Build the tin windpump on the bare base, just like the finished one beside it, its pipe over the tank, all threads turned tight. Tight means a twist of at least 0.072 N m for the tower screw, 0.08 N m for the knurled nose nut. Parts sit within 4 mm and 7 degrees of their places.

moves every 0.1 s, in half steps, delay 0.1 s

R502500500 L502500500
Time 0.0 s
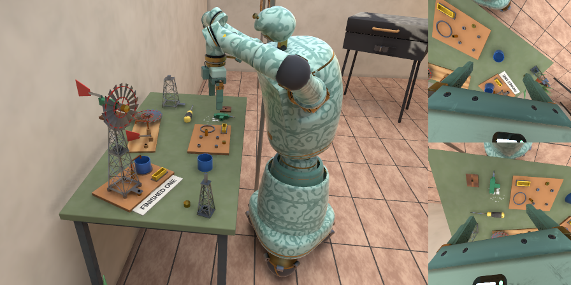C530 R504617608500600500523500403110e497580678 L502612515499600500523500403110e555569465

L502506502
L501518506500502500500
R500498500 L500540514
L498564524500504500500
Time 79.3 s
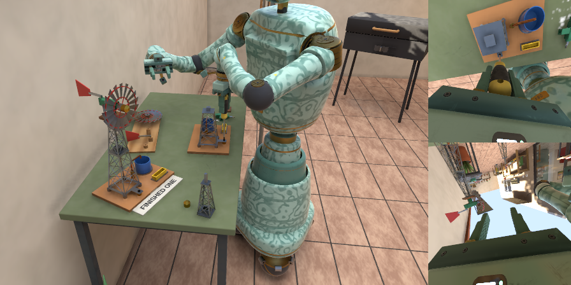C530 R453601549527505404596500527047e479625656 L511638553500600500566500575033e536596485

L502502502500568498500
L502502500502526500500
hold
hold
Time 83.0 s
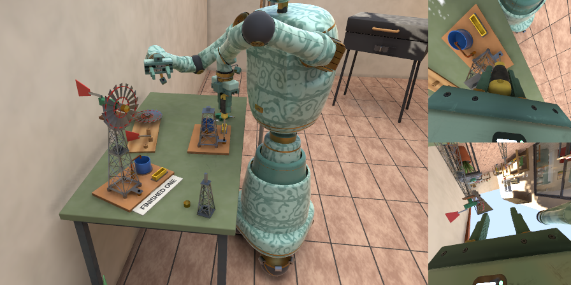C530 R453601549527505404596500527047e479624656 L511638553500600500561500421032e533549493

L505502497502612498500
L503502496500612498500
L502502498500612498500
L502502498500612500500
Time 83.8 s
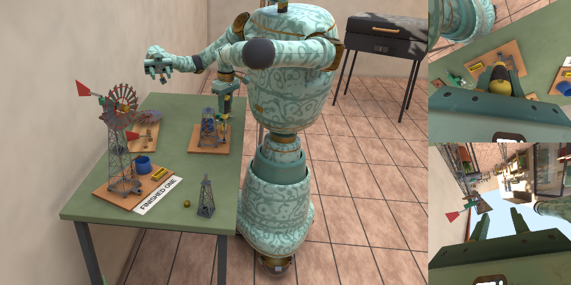C530 R453601549526505404596500527047e479624657 L512638553499600501419500441032e534565485

L500502498500614500500e502546490
L500502498500614500500
L500502498500612500500
L500502498500612498500
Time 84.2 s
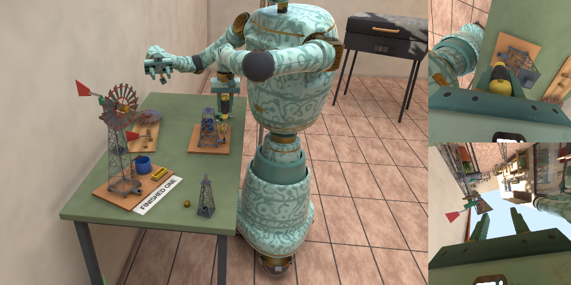C530 R453601549526505404596500527047e479625656 L512638552500600500402499518032e534574483

L502502498500612498500e505546495
L502502500500612498500
L502502500500612498500
L502502500498612498500
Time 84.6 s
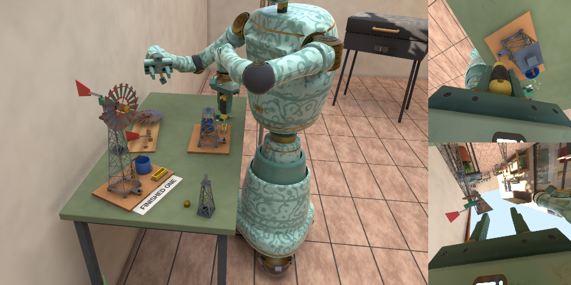C530 R453601549526505404596500527047e479625656 L511638552499600501445499584032e535582483

L502502500498612498500
L502502500500612498500e503544507
L502502500500612498500
L502502500500612500500
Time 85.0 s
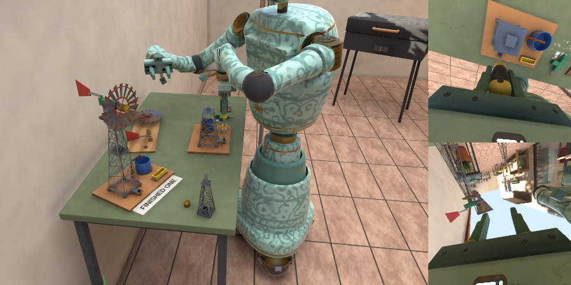C530 R453601549527505404596500527047e479625656 L511638553500600500523500597032e535590484

L502502502500612500500e506544511
L502502502500604500500
L502502502500566498500
L502502500502526498500
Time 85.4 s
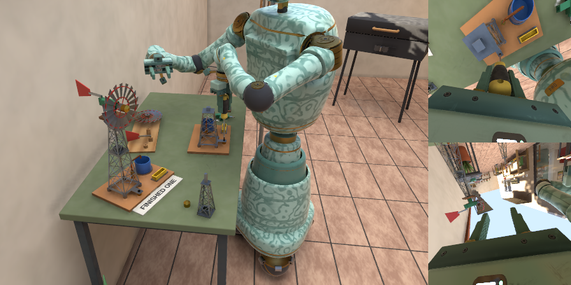C530 R453601549527505404596500527047e479624656 L511638553500600500583501555032e536597486

hold
hold
L502496500500490500500
L502490500500476500500
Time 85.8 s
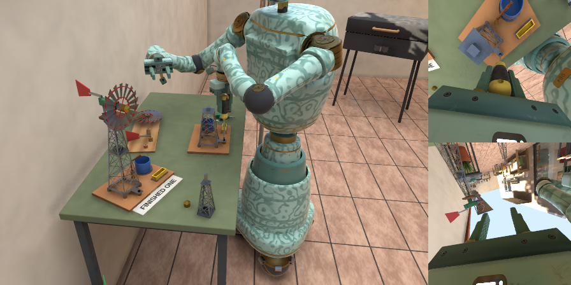C530 R453601549527505404596500527047e479624656 L511638553500600500586500551032e536597485

L500488498500440500500
L500492498500404500500e495462491
L500498498500384500500e495462491
L502498498500382500500
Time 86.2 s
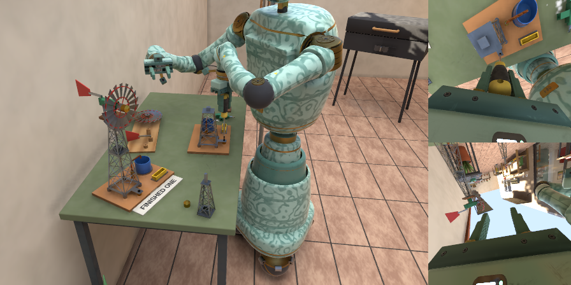C530 R453601549527505404596500527047e479625656 L511637553500600500549500587032e535590484

L502498498500382500500
L502498498498380500500e497456495
L502498498498380500500
L504498501500380500500
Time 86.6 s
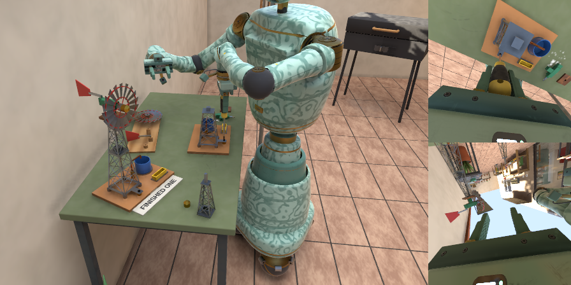C530 R453601549526505404596500527047e479625656 L512637552500600500465500594032e535580483

L504498501500382502500
L504498501498382502500e497460504
L502498502498380500500
L502500502500380500500
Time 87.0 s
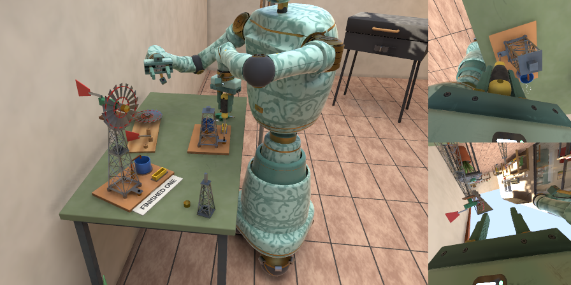C530 R453601549526505404596500527047e479624656 L512637552500600500406500534032e534571484

L502498502500380500500
L502498502500382500500
L500498502500382500500e498462514
L499498504500380500500
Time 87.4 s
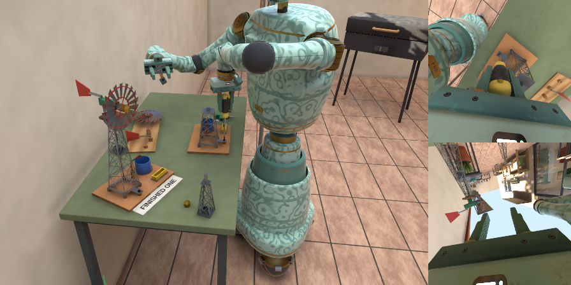C530 R453601549527505404596500527047e479625656 L512637553500600500413500450032e534562486

L500498502500380500500
L500498502498382500500
L500498502500382500500e501458520
L498498502500380502500
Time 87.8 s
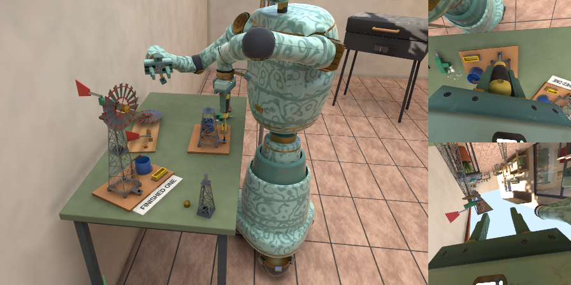C530 R453601549527505404596500527047e479624656 L512637553501600500482500402032e533553490

L498498502500380500500
L498498502500390500500e503464521
L498504502500430500500
L500510500500472500500
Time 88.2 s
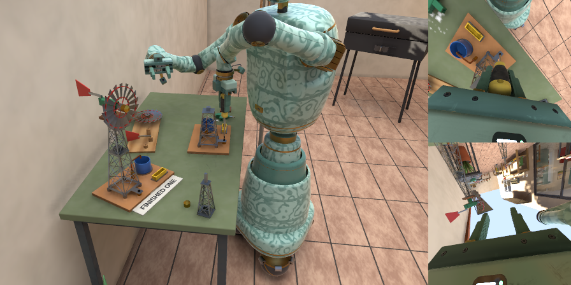C530 R453601549527505404596500527047e479625656 L511637553500600500559500419032e534546494

L502508498
hold
hold
hold
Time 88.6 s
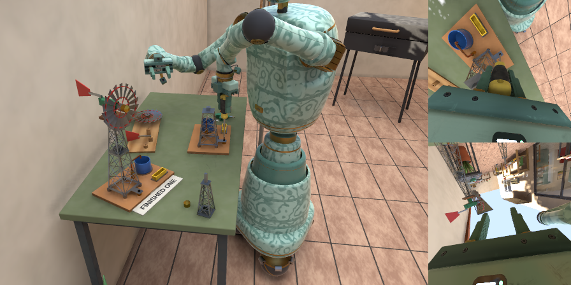C530 R453601549527505404596500527047e479625656 L511639553500600500563500423032e533546494

L502502500500546500500
L504502501500592500500
L504502501500612498500
L504502499500612498500
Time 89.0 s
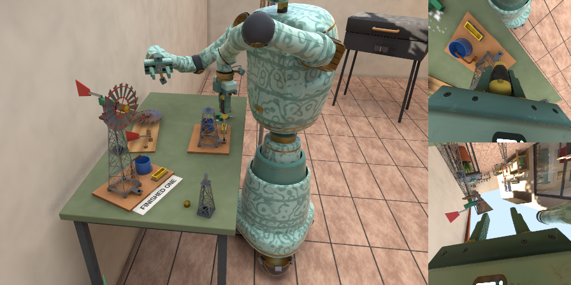C530 R453601549526505404596500527047e479625657 L511639553500600500527500404032e533551492

L505502497500612498500
L505502497500612498500
L505502497500614498500
L503502496500614498500e501548482
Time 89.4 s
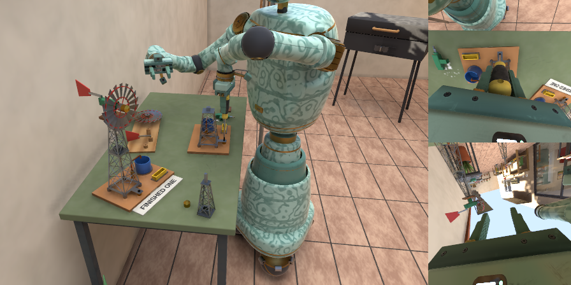C530 R453601549526505404596500527047e479625657 L512638553500600500449500414032e533559487

L503502496500614500500
L503502496500612500500
L502502498500612500500
L500502498500612498500
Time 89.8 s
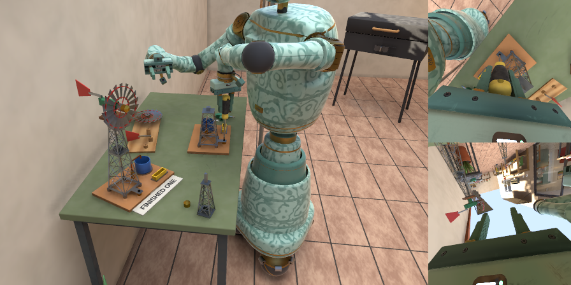C530 R453601549526505404596500527047e479625656 L512638553499600500403499477032e534568484

L500502498500612498500
L502502498500612498500e503546492
L502502498500614500500
L502502498500614498500
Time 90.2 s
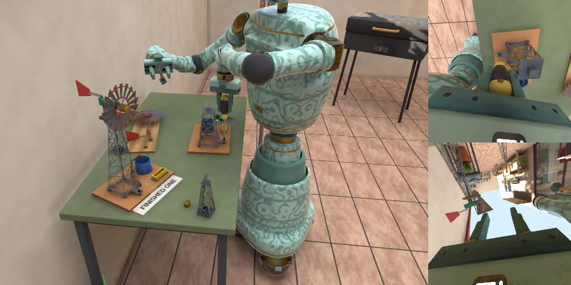C530 R453601549526505404596500527047e479625657 L512638552499600500416499555032e534576483

L500502498500612498500
L500502498498612498500
L500502500498612498500e501542504
L502502500498612500500
